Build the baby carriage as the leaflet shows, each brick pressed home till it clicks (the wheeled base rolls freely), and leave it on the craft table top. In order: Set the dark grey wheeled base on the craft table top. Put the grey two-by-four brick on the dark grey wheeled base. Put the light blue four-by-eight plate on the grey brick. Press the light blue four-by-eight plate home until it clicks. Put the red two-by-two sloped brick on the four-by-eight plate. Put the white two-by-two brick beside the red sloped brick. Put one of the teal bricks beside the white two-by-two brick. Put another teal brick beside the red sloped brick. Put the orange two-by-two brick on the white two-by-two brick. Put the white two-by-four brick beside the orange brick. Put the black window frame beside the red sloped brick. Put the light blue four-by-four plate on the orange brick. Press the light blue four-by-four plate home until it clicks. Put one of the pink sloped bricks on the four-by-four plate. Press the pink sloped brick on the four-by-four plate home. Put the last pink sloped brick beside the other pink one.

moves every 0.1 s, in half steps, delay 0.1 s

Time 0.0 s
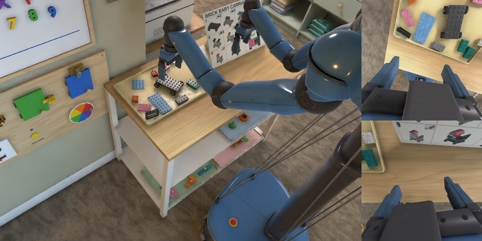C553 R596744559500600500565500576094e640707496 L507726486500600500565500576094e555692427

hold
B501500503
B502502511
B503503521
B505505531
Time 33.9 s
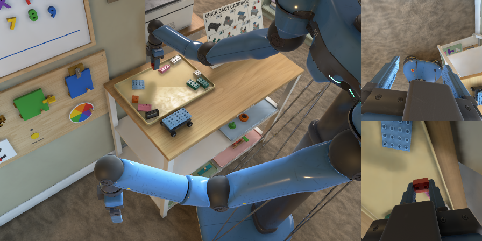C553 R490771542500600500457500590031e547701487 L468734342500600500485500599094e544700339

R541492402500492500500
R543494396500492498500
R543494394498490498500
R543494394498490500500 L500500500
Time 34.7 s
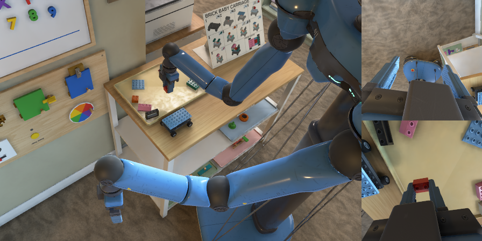C553 R507769502499600500445499584031e574724456 L468734342500600500485500599094e544700339

R543494396498490500500
R540498404498492498500
R537502414498492498500
R530508431498494500500
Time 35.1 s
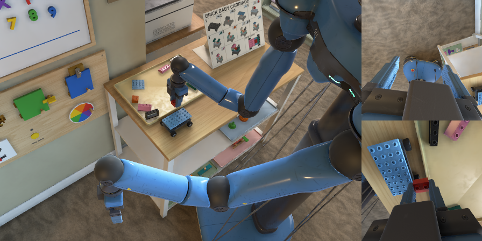C553 R516767479500600501440499580031e588727446 L468734342500600500485500599094e544700339

R522512450498496500500
R512508473
hold
hold
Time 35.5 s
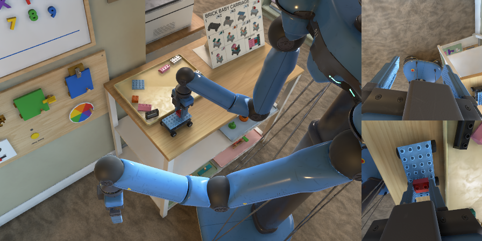C553 R522769466500600500437500578031e597727442 L468734342500600500485500599094e544700339

hold
R498504500
R496508498
R498508498
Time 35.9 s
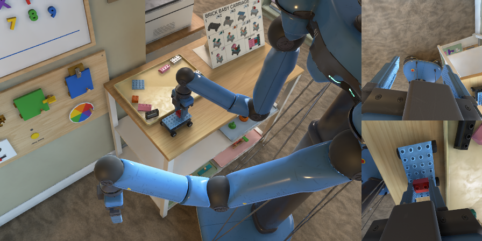C553 R522770466500600500437500578031e596727442 L468734342500600500485500599094e544700339

R500506500
hold
hold
hold
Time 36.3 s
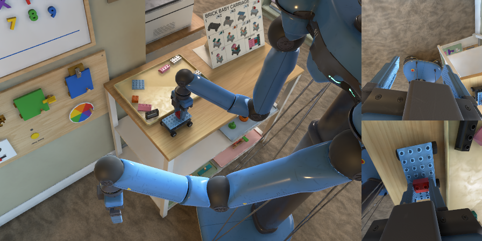C553 R521771466500600500437500578031e596727442 L468734342500600500485500599094e544700339

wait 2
R500502500
R500504500
R500506500
R502512500
R502518500502500498500
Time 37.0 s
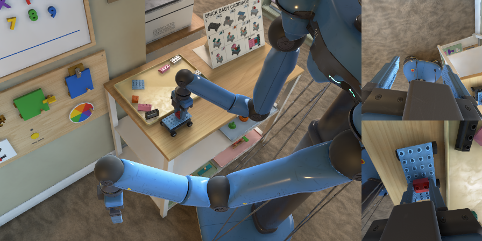C553 R521771466500600500437500578031e596727442 L468734342500600500485500599094e544700339

R502522500502500496500
hold
hold
hold
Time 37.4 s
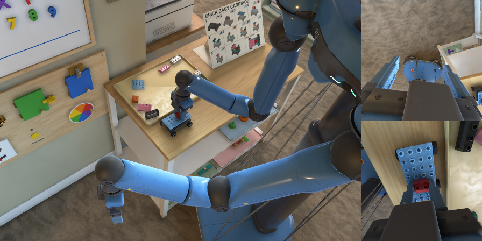C553 R521772466500600501437500578031e596727443 L469734342500600500485500599094e544700339

R502510500500500498500
R502504500500500500513
R502502500
hold
hold
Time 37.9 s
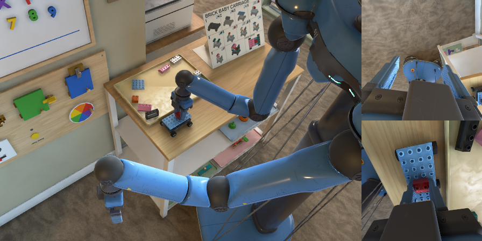C553 R521772466500600500437500578031e597727442 L468734342500600500485500599094e544700339

hold
hold
R500494502
R503468506500506500500
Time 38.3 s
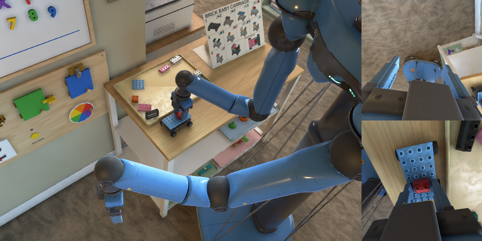C553 R521773466500600501437500578044e597727442 L468734342500600500485500599094e544700339

R503444514500516500500
R512458543500546500500
R522488572500576500500
R526506584500590500500
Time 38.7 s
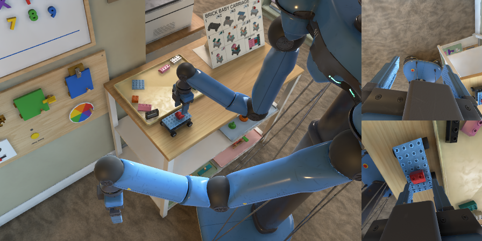C553 R523764470500600500451500587044e595727443 L468734342500600500485500599094e544700339

R526512586500592500500
R526514586500592500500
R526516584500590500500
R526518586502592498500
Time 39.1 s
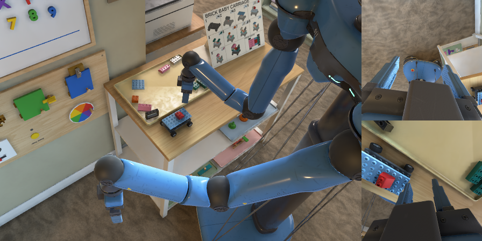C553 R528766489500600500518501598044e592727445 L468734342500600500485500599094e544700339

R526518586502592498500
R526516586502592500500
R526516586502592500500
R526518586502592500500
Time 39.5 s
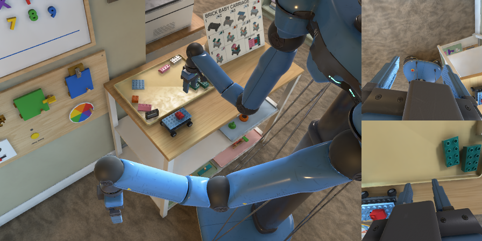C553 R534770508500600500578500563044e587727450 L468734342500600500485500599094e544700339

R526518586500592500500
R526516586500590500500
R526516586502590500500
R524516584502590500500
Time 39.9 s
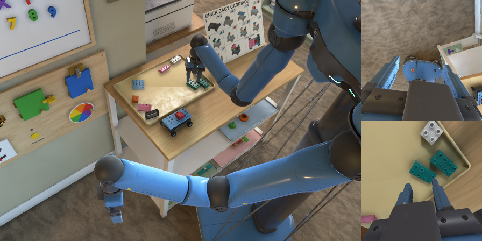C553 R539774527500600499600500498044e582725461 L468734342500600500485500599094e544700339

R523516582502588500500
R522514570502576500500
R517510555500560500500
R509504531500534500500
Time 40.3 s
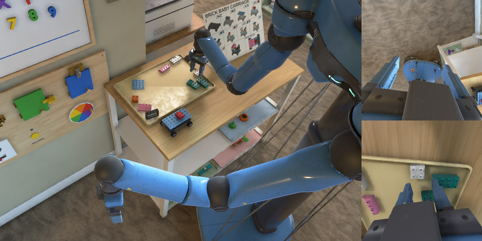C553 R544777543500600500582500443044e579721473 L468734342500600500485500599094e544700339

hold
hold
hold
hold
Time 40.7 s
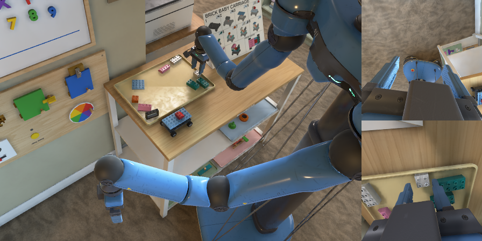C553 R545778549500600499568500426044e578720476 L468734342500600500485500599094e544700339

hold
R500520500
R500536500
R500534498
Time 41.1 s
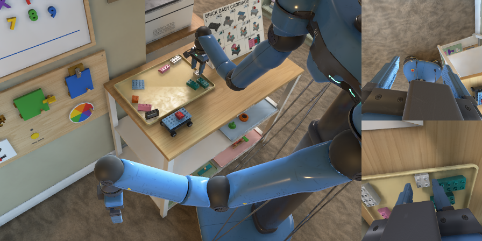C553 R545780549500600500568500427044e578720476 L468734342500600500485500599094e544700339

R500522500500500500460
R500512500500500500460
R500504500502500500460
R500500500502500500464
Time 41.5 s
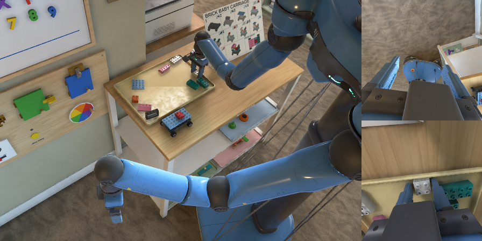C553 R545786549500600499568500427036e578720476 L468734342500600500485500599094e544700339

hold
hold
R500494500
R500466500
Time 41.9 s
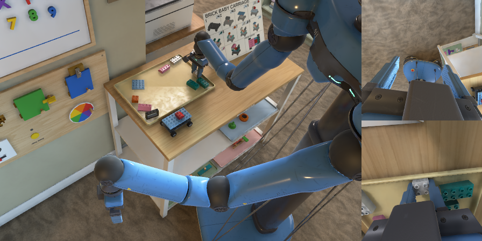C553 R545786549500600500568500427031e578720476 L468734342500600500485500599094e544700339

R499436492
R486432459
R473446424
R465464401498502500500
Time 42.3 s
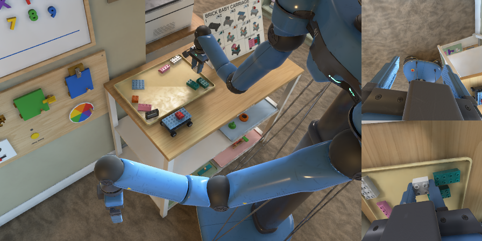C553 R543773543500600501568501427031e579721473 L468734342500600500485500599094e544700339

R462476389
R460484385498502500500
R460488385498504500500
R460488385
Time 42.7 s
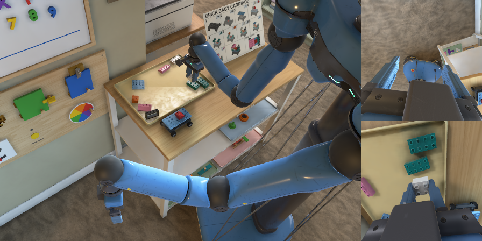C553 R536768522500600501567501426031e582725458 L468734342500600500485500599094e544700339

R460486387498502500500
R462486385498502500500
R460488385498504500500
R460488385
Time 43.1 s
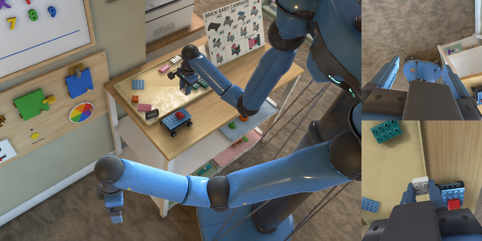C553 R526765494500600501565501424031e587727448 L468734342500600500485500599094e544700339

R462488387498502500500
R463492395498502500500
R467496403498502500500
R473502422
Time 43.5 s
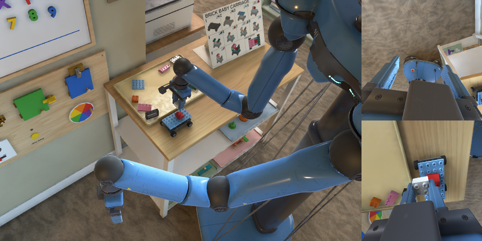C553 R518763470500600501564500423031e590727445 L468734342500600500485500599094e544700339

R481510443498502500500
R489508469
hold
hold
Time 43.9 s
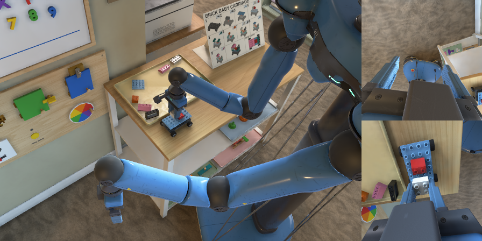C553 R514764460500600500563500422031e590727444 L468734342500600500485500599094e544700339

hold
R500508500
R500518500
R500520500
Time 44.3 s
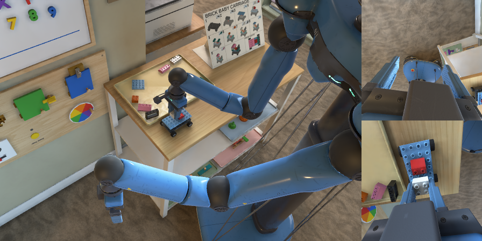C553 R514765460500600500563500422031e590727444 L468734342500600500485500599094e544700339

R500518500
R500518500
R502518502
R502512502
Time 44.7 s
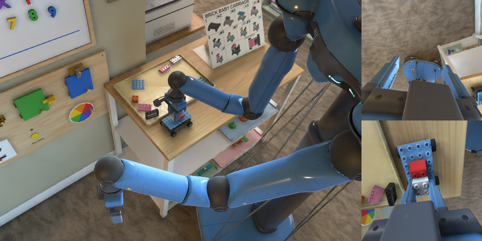C553 R514770460500600500563500422031e591727444 L468734342500600500485500599094e544700339

R500508500
hold
hold
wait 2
R502500500500498502500
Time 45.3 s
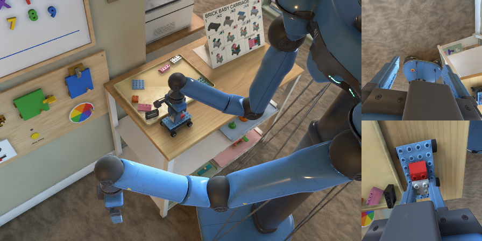C553 R514771460500600500563500422031e591727444 L468734342500600500485500599094e544700339

R502502500
R500504500500500500500
R500508500
R500510500
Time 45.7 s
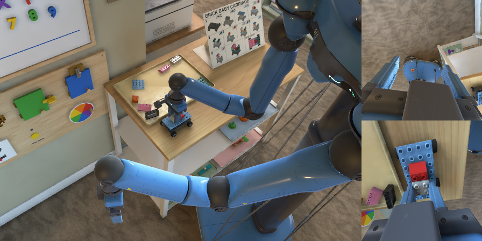C553 R515772460500600500563500423031e592727444 L468734342500600500485500599094e544700339

R502518502
R502524502498500498500
hold
R502520500500500498500
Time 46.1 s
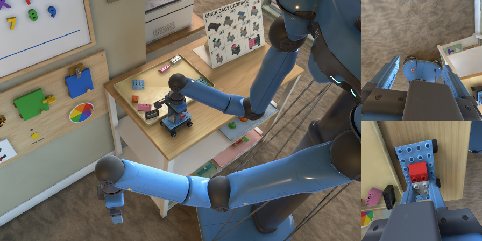C553 R514773460500600500563500423031e592727444 L469734342500600500485500599094e544700339

hold
hold
hold
R502510502
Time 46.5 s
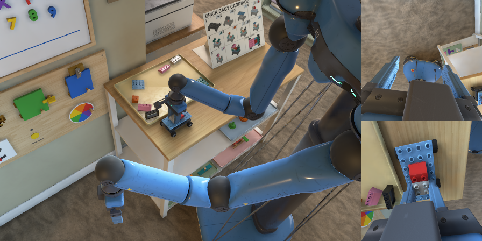C553 R514773460500600500563500423031e591727444 L469734342500600500485500599094e544700339

R502504502500500500513
R502502502
hold
hold
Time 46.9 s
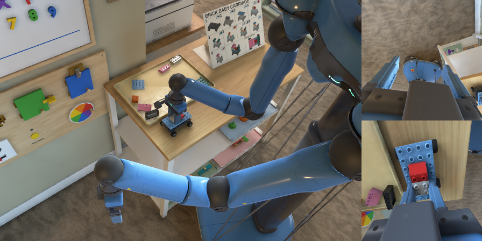C553 R515773460499600500563500423036e592727444 L468734342500600500485500599094e544700339

hold
hold
R500494500
R500464500
R503438506500500500533
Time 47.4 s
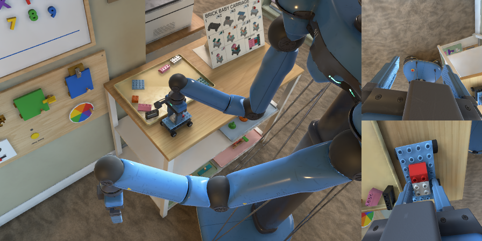C553 R515772460500600500563500423044e592727444 L468734342500600500485500599094e544700339

R521448538
R541476577500498500500
R553502598500496500500
R558518605500496498500
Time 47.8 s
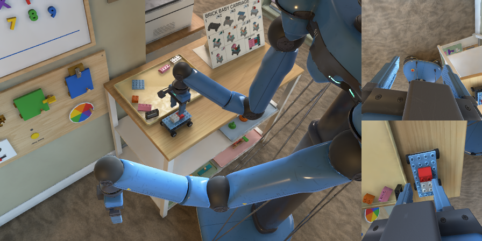C553 R519763469499600500564500423049e592727444 L468734342500600500485500599094e544700339

R558526605502496498500
R558528605502496500500
R558528605502496500500
R558530605502496500500
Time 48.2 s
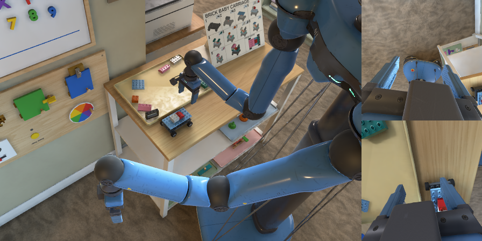C553 R530767489499600499566500425077e593727444 L468734342500600500485500599094e544700339

R558530605502496498500
R558528605502496498500
R553526600
R548524590502498500500
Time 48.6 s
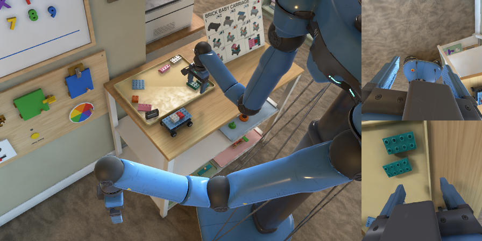C553 R543774515499600499569500427077e588727450 L468734342500600500485500599094e544700339

R541520575502496500500
R531514555
R517508529
R505502510
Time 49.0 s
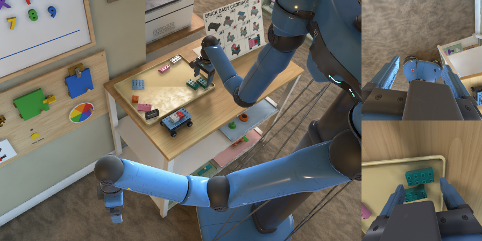C553 R551778530499600499570500429077e586725459 L468734342500600500485500599094e544700339

hold
hold
R500520500
R500536500
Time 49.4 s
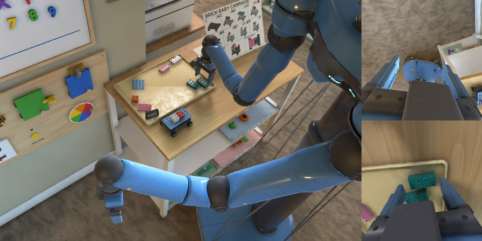C553 R553778532499600500570500429077e586725460 L468734342500600500485500599094e544700339

R502534500
R500524500500500500460
R500512500500500500460
R500502498500500500460
